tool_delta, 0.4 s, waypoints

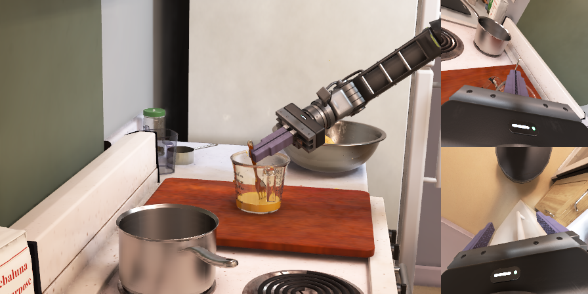R 736 414 2153, 0 100 0, -76 0 -65, 110. L 84 403 1495, -80 39 -46, -59 -35 73, 2. Camera 1481, 1 25 97, 100 -2 0

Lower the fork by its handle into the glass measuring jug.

R500500500500500500500 L500501500500500500516
